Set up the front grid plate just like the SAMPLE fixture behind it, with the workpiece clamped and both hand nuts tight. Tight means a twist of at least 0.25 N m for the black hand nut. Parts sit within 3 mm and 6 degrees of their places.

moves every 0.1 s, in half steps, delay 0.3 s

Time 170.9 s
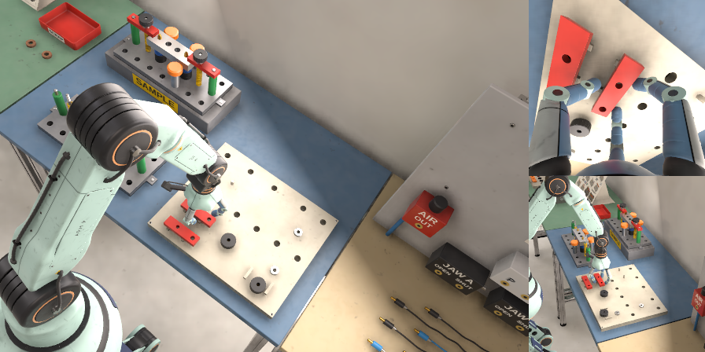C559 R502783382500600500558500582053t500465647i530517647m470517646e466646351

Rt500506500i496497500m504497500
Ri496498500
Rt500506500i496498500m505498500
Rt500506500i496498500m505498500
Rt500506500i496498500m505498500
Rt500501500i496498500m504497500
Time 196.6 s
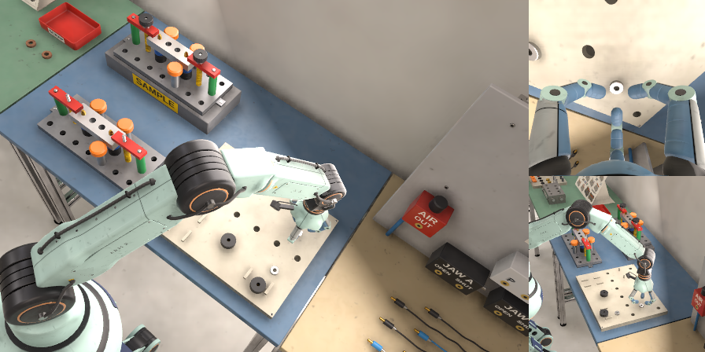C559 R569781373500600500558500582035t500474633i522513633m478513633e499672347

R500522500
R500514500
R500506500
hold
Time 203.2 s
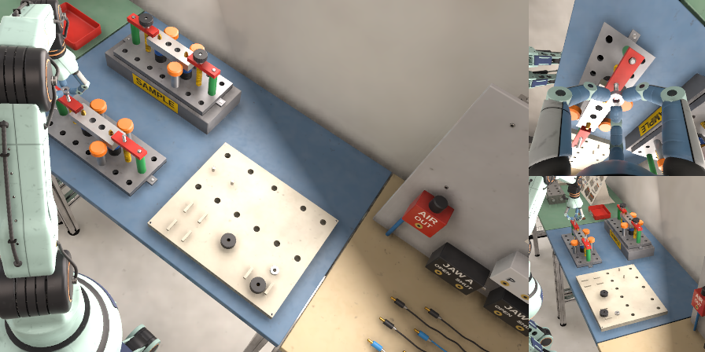C559 R407754450499600500558501582019t500482632i515508632m485508632e424652374

R497504500496500498500
R498512501496500498500
R500520500
R500518500
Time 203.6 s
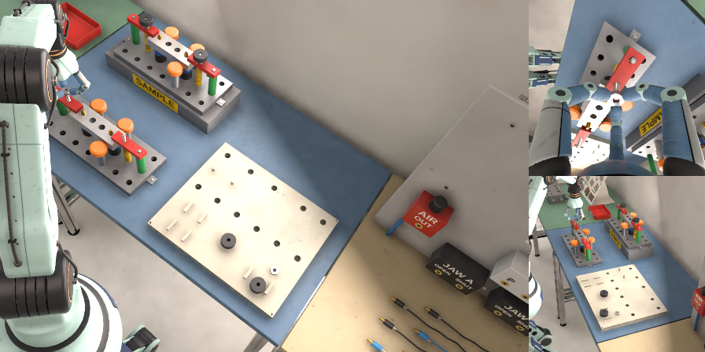C559 R407754450499600498558502582019t500482632i515508632m485508632e424652374

R500514500
R500518500
R500524500i498497499m504498498
R500522500
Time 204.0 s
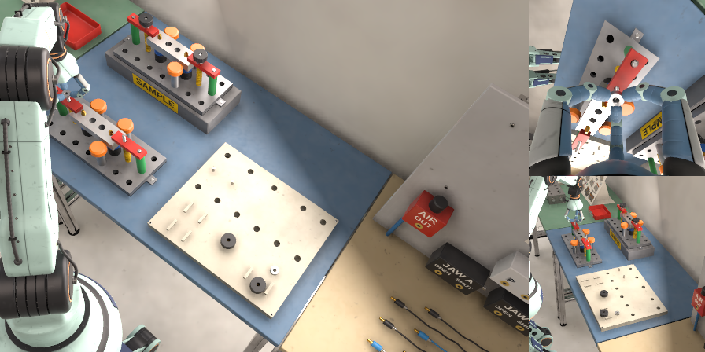C559 R407758450500600497558502582019t500482632i515508632m485508632e424654376

R500518500
R500512500
R500506500
R500502500
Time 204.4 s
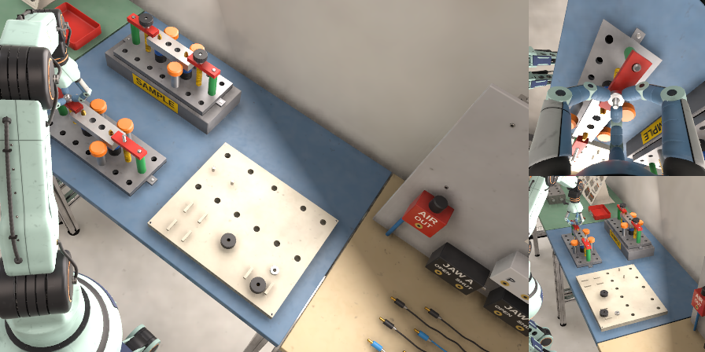C559 R407762450500600497558502582019t500481632i516507632m485508632e424655378

hold
R500502500i496499498m503498498
hold
Rt500502499i497499499m502498499
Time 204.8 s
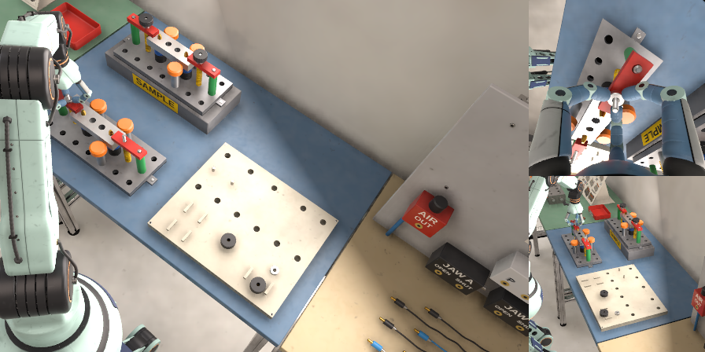C559 R407764450500600497558502582019t500481632i516507632m485508632e423656378

Rt500501500i499499500m501499500
Rt500499500i501500500m499501500
Rt500497500i503501500m497502500
Rt500495500i505503500m496503500
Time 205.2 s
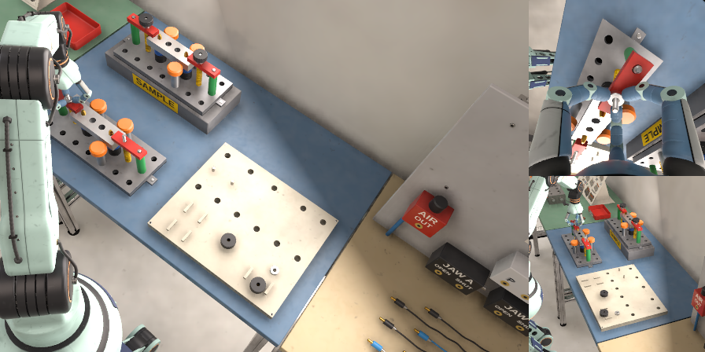C559 R407764450500600497558502582019t500481632i515508632m485508632e423656378

Rt500494500i507505501m494504500
Rt500497500i506505501m494504500
Ri505505501m494504500
R500498500i504504501m498501500
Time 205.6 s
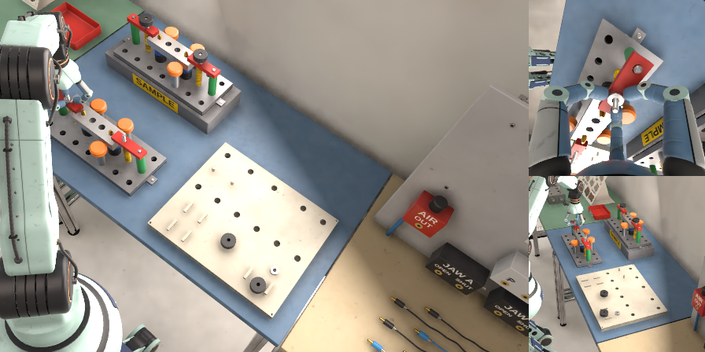C559 R407764450500600497558502582026t500477632i518509631m482510632e423656378

R502476499m501500500
R505448497500502500500i501501501
R518422487500504500500i498499500
R533414474500504500500i498498500
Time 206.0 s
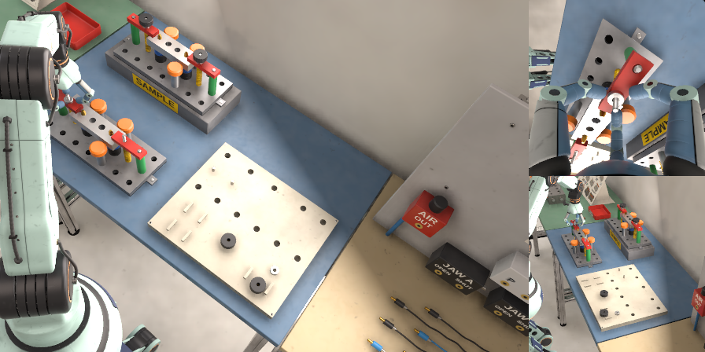C559 R407763450500600497558502582037t500475632i524514632m477513632e424656378

R554424459500508500500i498498500m500500501
R571448448500512500500
R583474441498514501500
R587494439497514500500
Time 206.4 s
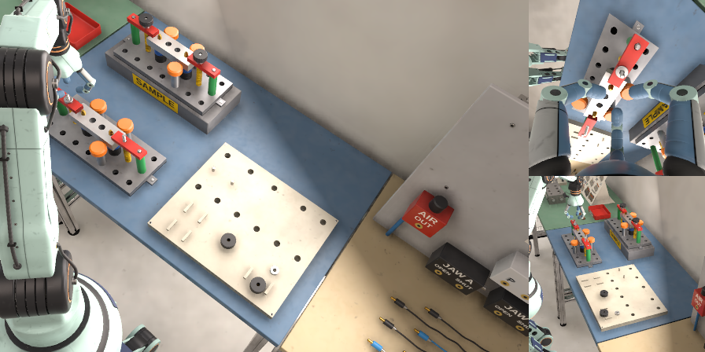C559 R413746446500600498560502580035t500475632i523513632m478513632e426649370

R588508438499514498500
R590516437499514498500
R589520435499514498500
R589522435499512498500
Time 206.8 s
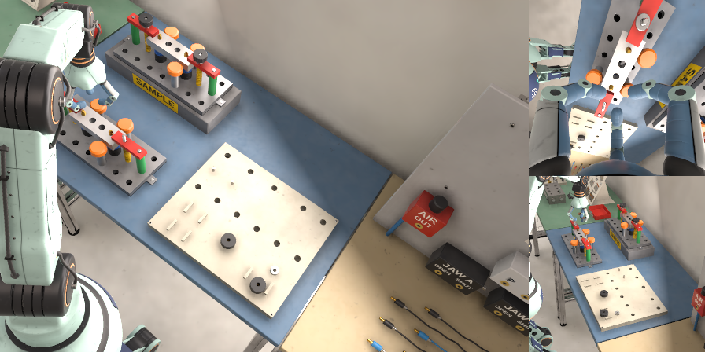C559 R430742433499600498568502573034t500475632i522512633m478513633e433641357

R590522437499514498500
R588522438499514498500
R588522438500514497500
R588522438500514497500
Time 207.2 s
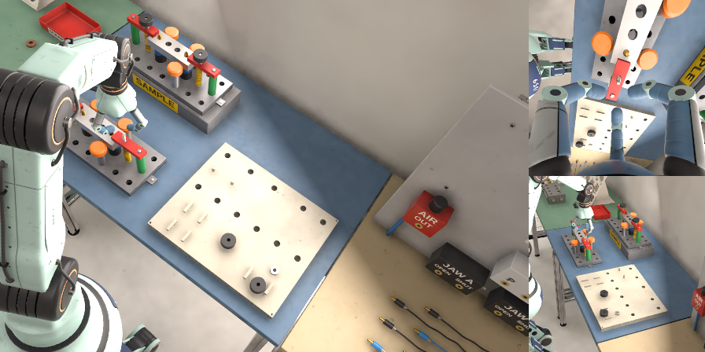C559 R448745421499600498574502567034t500475632i522512633m478513633e439637348

R589522435499514498500
R590522437499514498500
R587522439500512497500
R587522439499512498500
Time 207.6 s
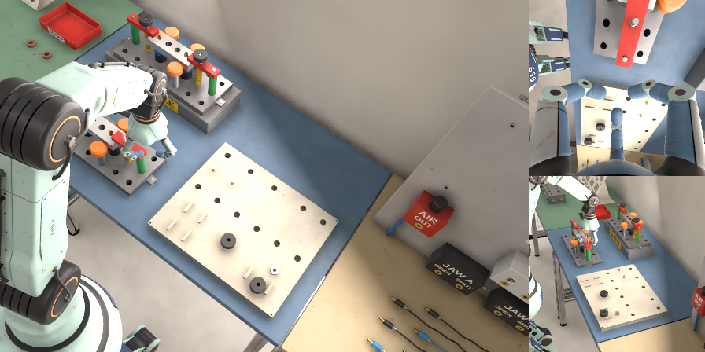C559 R469751405499600499582502558034t500475632i522512633m478513633e443635342

R588520438499514498500
R591520438500514497500
R590522437500514497500
R590522437499514498500
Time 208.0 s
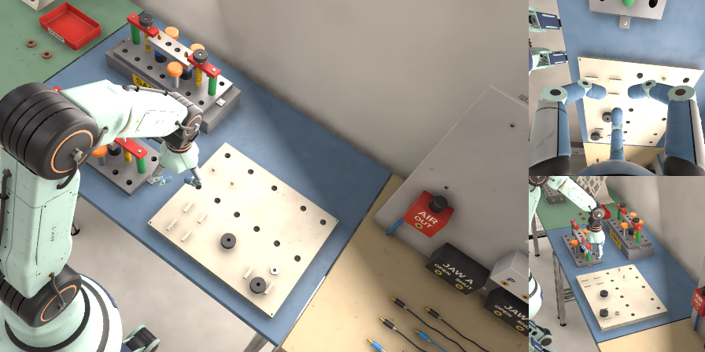C559 R488756391499600499587502549034t500475632i522512633m478513633e447635340

R589522439499514498500
R591522438499514498500
R591522438499514498500
R590524437499514498500
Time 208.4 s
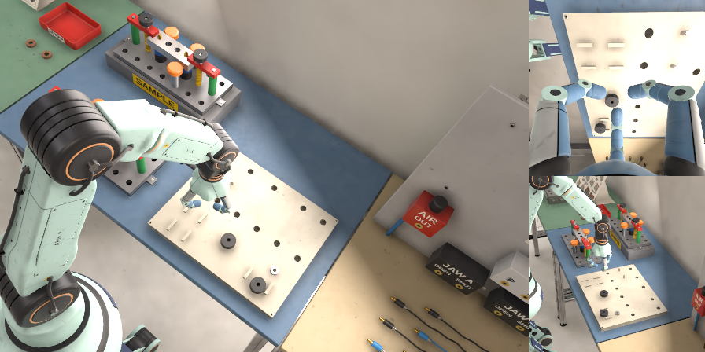C559 R508760377499600500592501540034t500475632i522512633m478513633e455637339

R588524438500514497500
R589526439500514497500
R591530438499512498500
R588536441499512498500
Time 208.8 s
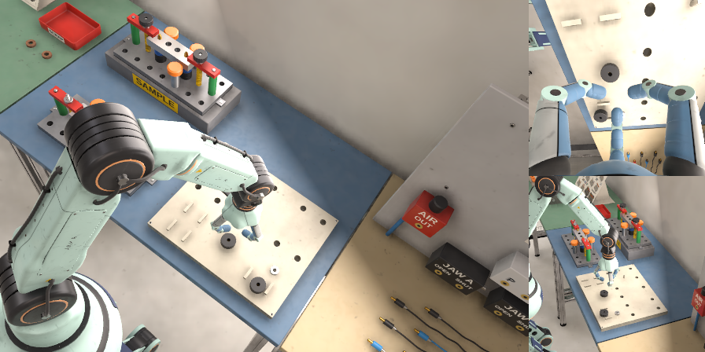C559 R527765363499600500596501530034t500475632i522512633m478513633e467642339

R575542450499512498500
R559544459499510498500
R535540477
R516532491
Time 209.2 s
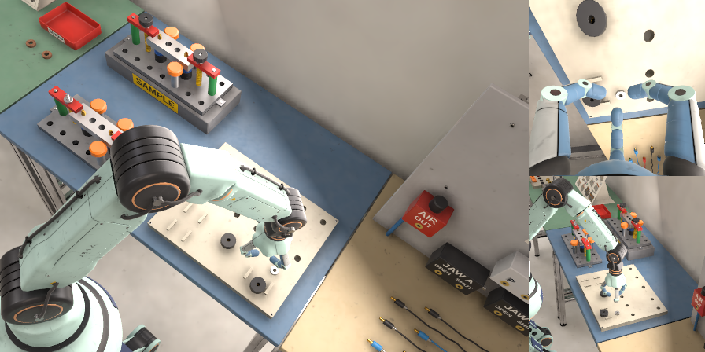C559 R545772349499600500598501520034t500475632i522512633m478513633e481649336

R506518498
hold
hold
hold
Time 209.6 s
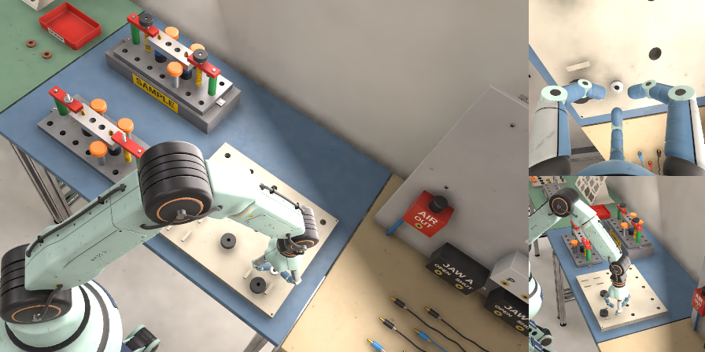C559 R552780345499600500599501517034t500475632i522512633m478513633e490656335

R498506501500502497500
R497514500
R499524498
R500530500
R501528502
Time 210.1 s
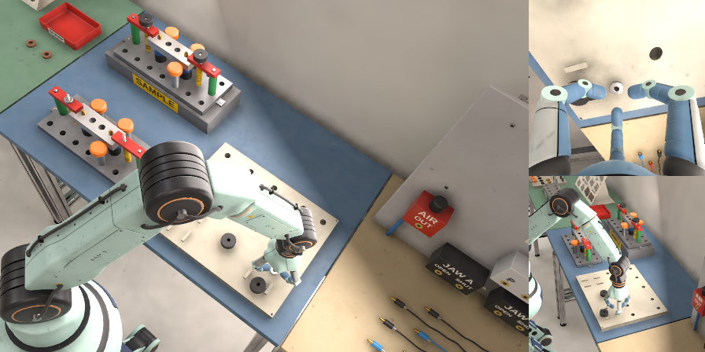C559 R552780345500600500599500517034t500475632i522512633m478513633e490656335

R500520500
R500512500
R500508500
R500504500
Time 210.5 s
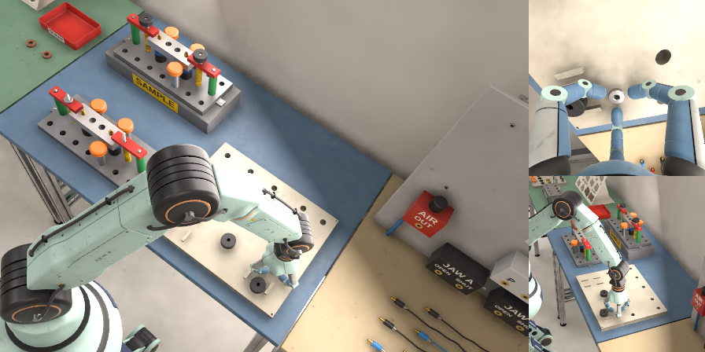C559 R552786345501600500599499516034t500475632i522512633m478513633e493659335

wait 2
Rt500504500i496498500m504497500
hold
Rt500504500i496498500m504498500
Rt500503500i496498500m504498500
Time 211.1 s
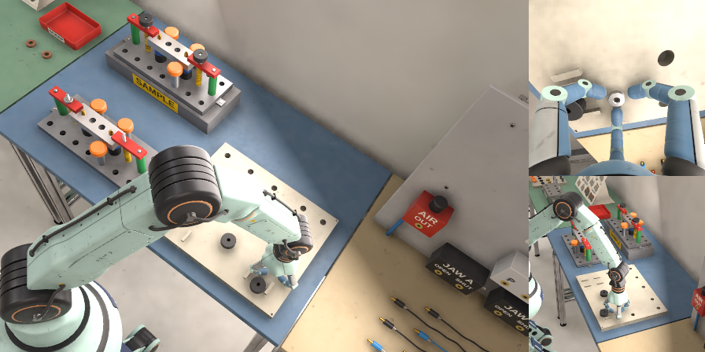C559 R552788345501600500599499516034t500475632i522512632m478513633e494660335

Ri496498500m504498500
Rt500503500i496498500m504498500
Rt500503500i496498500m502499500
Rt500500499i499499499m501499499
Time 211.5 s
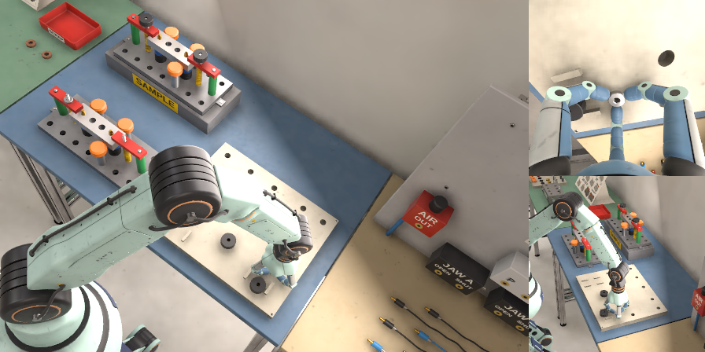C559 R552788345501600500599499516022t500480632i517510632m483510632e494660335

Rt500501498i496498497m504498497
R500500500
R500492500t500503499i496498498m505497498
R500486500m504498498
R500482500
R500482500
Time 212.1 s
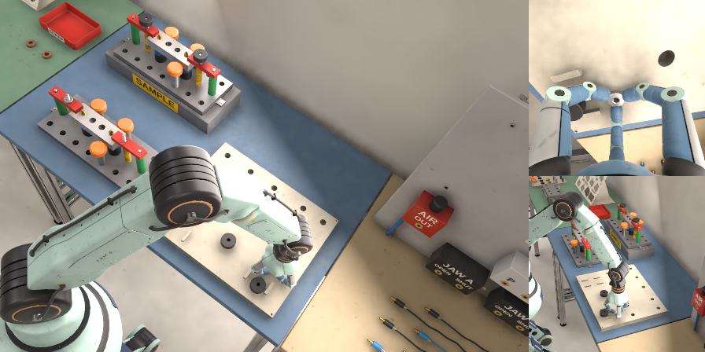C559 R552788345501600500599499516019t500481631i515508632m485508632e494660335

R500482500
R500486500
R500492500
hold
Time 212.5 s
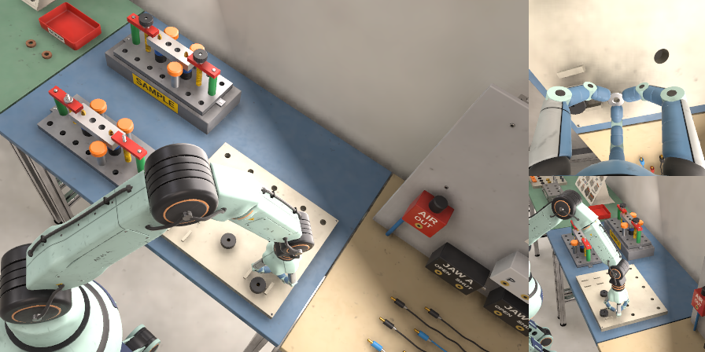C559 R552785345501600500599499516019t500481632i515508632m486508632e492658335

hold
R484488512
R466474524500502500500
R443468540500504500500
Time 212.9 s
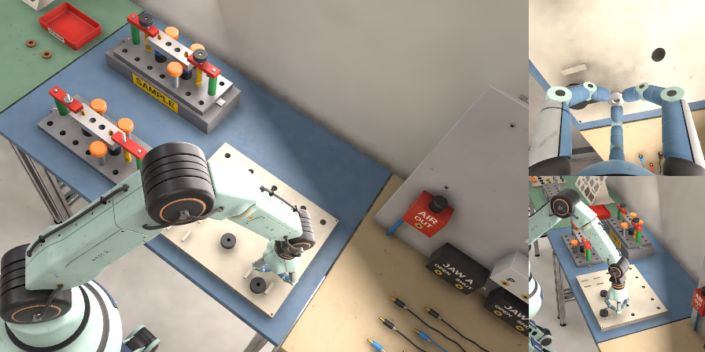C559 R552782345501600500599499516019t500481632i515508632m486508632e491657335

R426468552501506502500
R419472559500506503500
R416474562500506503500
R416474562501506502500
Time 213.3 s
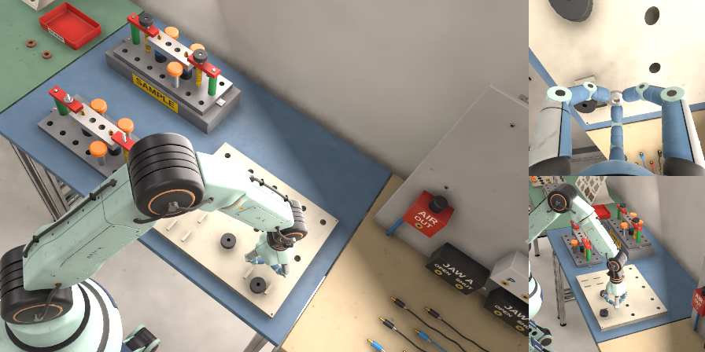C559 R547779348501600500599499515019t500481632i515508632m486508632e485652337

R416476562501506502500
R417478559500506503500
R416476562500506503500
R416476562501506502500
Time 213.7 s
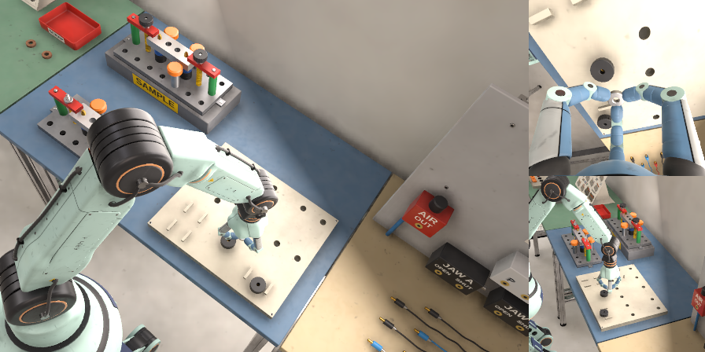C559 R527772363501600500599499510019t500481632i515508632m486508632e472645340

R416476562502506503500
R416478562501506504500
R415476563500506503500
R416476562501506502500
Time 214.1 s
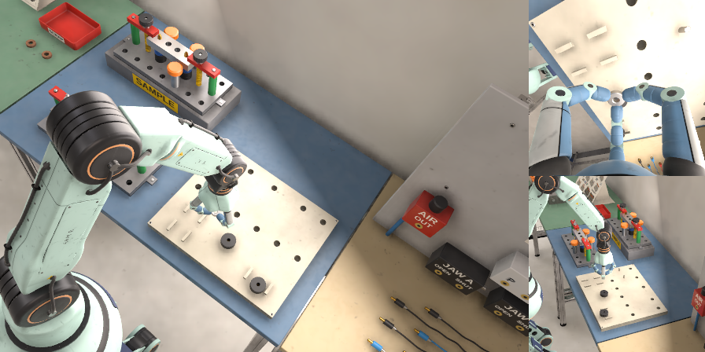C559 R509767377500600500600500506019t500481632i515508632m486508632e460640342

R416478562502506503500
R418478560502506503500
R416476562501506502500
R415476563500506503500i497497498m503497498
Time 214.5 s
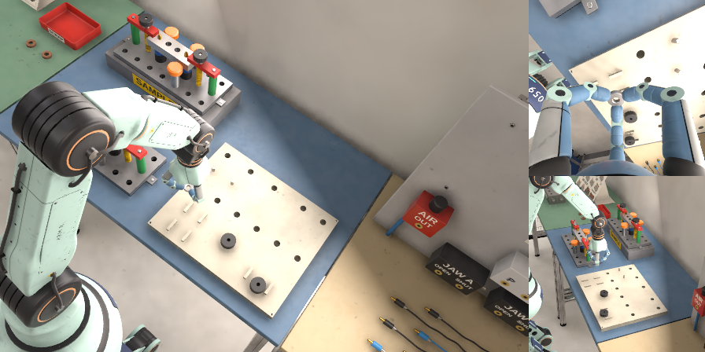C559 R490762390499600500600501501019t500481632i515508632m486508632e451637343

R416478564500506503500
R417480563502506503500
R416480562502506503500
R426486555500506503500
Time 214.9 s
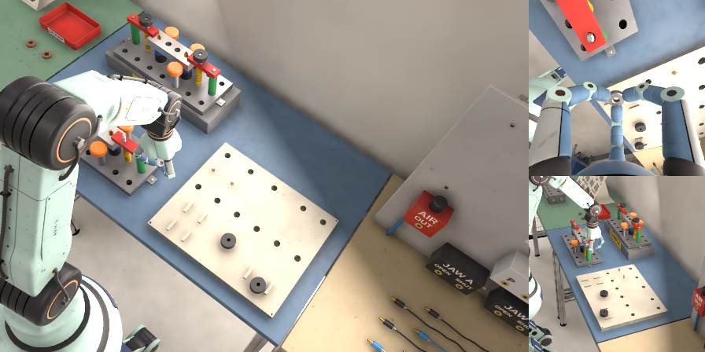C559 R472757403499600500600501497019t500481632i515508632m486508632e445636344

R437492547500504503500
R457502533501502502500
R477510519501502502500
R492508506
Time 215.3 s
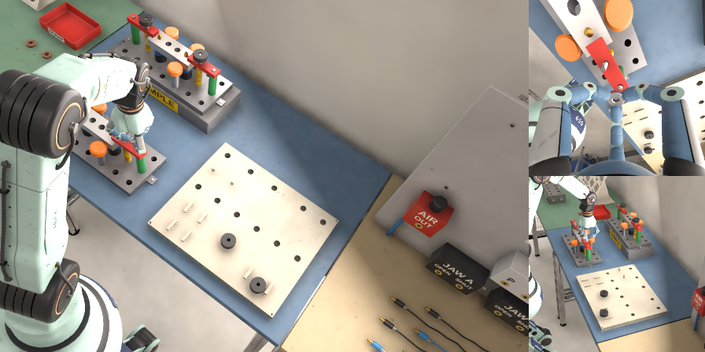C559 R455753416498600500600502492019t500481632i515508632m485508632e441637348

R498502501
hold
hold
R500502500502500503500
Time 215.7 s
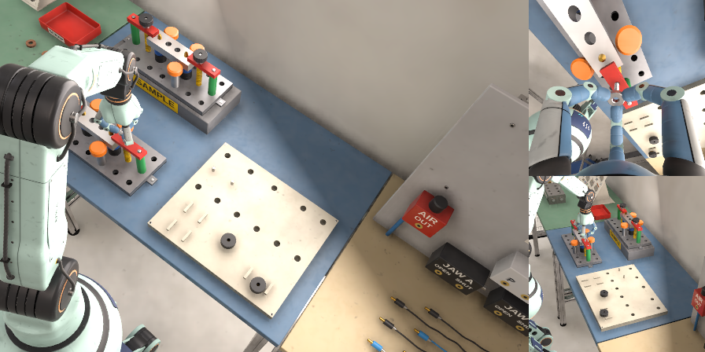C559 R448754421497600500600503491019t500481632i515508632m485508632e440638352

R503506500
R502514499502500503500
R500520500
R500518500500500500500
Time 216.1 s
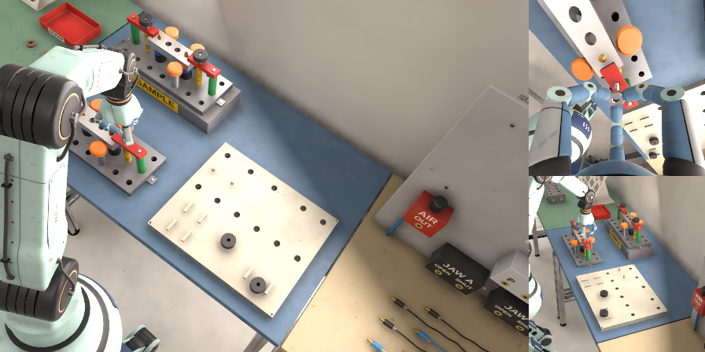C559 R448754421497600500600503491019t500481632i515508632m485508632e440638352

R500516500
R500518500
R500522500
R500522500
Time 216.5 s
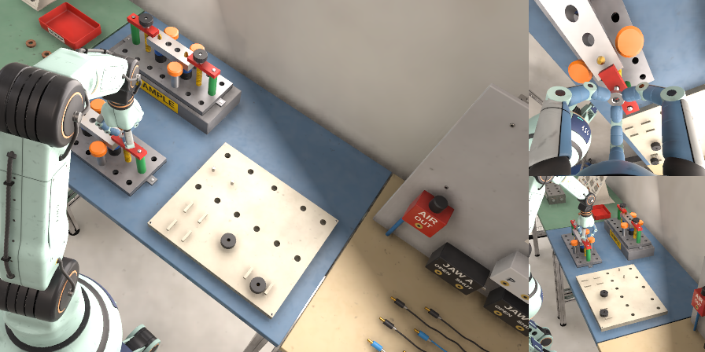C559 R449757421495600501599505491019t500481632i515508632m485508632e441639353

R500518500
R500512500
R500506500
hold
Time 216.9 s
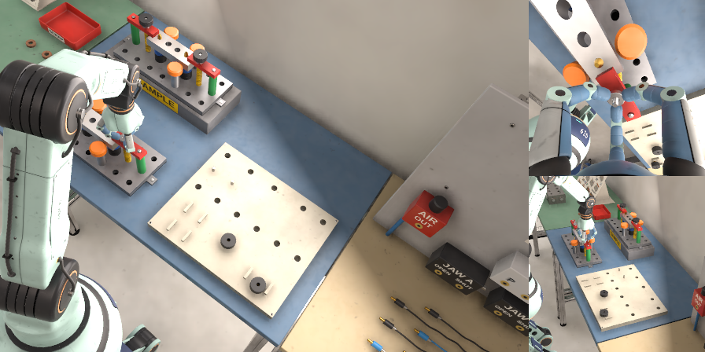C559 R448761421495600501599505491019t500481632i515508632m485508632e441641356

R500502500
hold
hold
Rt500502499i498499499m501499500
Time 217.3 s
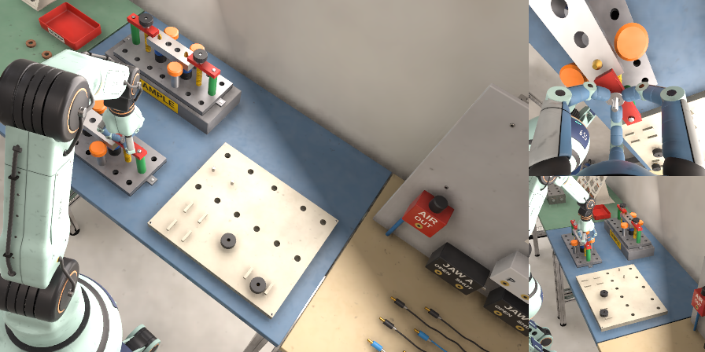C559 R448763421495600501599505491019t500481632i515508632m486508632e442641357

Rt500501500i499500500m501500500
Rt500498500i502501500m498501500
Rt500496500i504502500m496502500
Rt500495500i504502500m496502500
Rt500497500
Ri502501500m497502501
Rm497502501
R500498500
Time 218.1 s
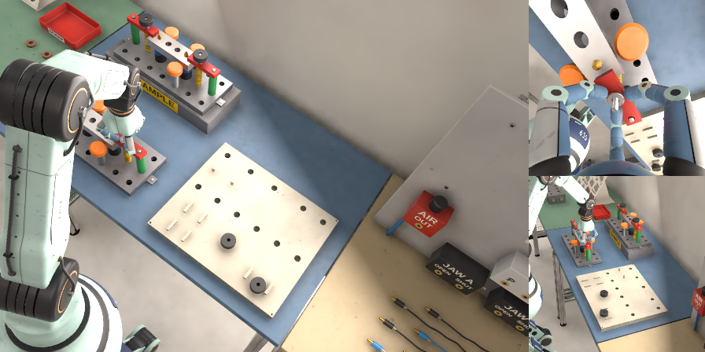C559 R448764421495600501599505491025t500477632i518509632m483509631e442641357

R500494500m497502501
R500486500m499501501
R500478500i501501501
R500476500
R500478500
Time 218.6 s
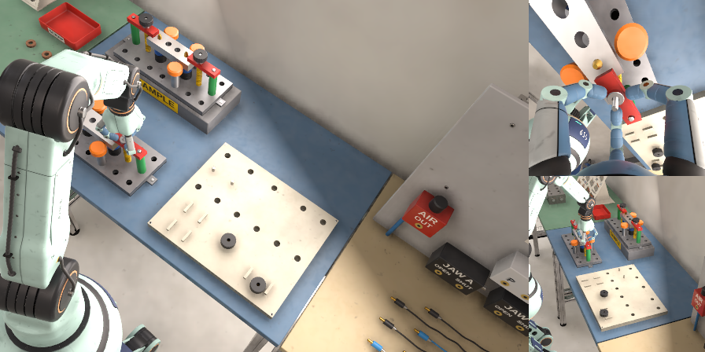C559 R448763421495600501599505491030t500476632i520510632m480511632e441641357

R500484500
Ri500501500
hold
hold
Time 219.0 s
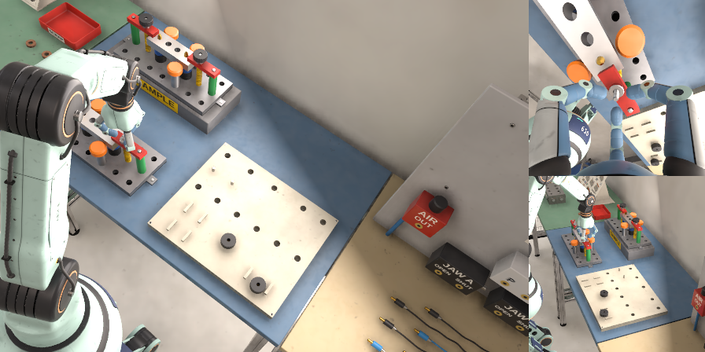C559 R448758421495600501599505491031t500476632i520511633m480511632e441639354

Rt500498502i502501502m498502502
Rt500486510i513507510m487508511
Rt500470515i531518516m469518516
Rt500457512i541524512m459524512
Rt500457503i536521503m464521503
Ri522512498m478513498
